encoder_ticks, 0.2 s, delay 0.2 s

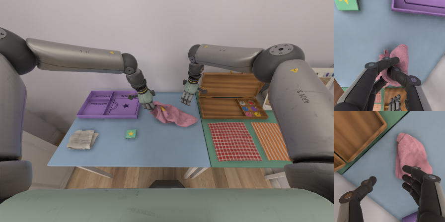R joints 100 15 -117 63 -72 20 -6, 654 -149 905, 0 0 -100, -82 57 0, 59, tips 0 -39 145, 23 38 147, 0 38 146, -23 38 147. L joints 110 26 -123 97 -51 15 -18, 575 92 919, 7 -21 -98, 100 0 7, 0, tips 0 2 143, 23 12 140, 0 -14 150, -23 7 142. Torso joints 724. Base. Head 0 52. Camera 132 0 1444, 62 0 -79, 0 -100 0
3186,2214,715,2764,1231,2271,1982,59,0,-39,145,23,38,147,0,38,146,-23,38,147,3294,2343,654,3147,1463,2214,1841,0,0,2,143,23,12,140,0,-14,150,-23,7,142,724,0,0,2048,2047,2636

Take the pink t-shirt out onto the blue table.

3153,2182,742,2713,1216,2253,2151,60,0,-40,145,23,38,147,0,38,147,-23,38,147,3289,2343,652,3145,1466,2210,1840,0,0,-19,129,23,11,140,0,11,139,-23,11,140,728,0,0,2048,2047,2635
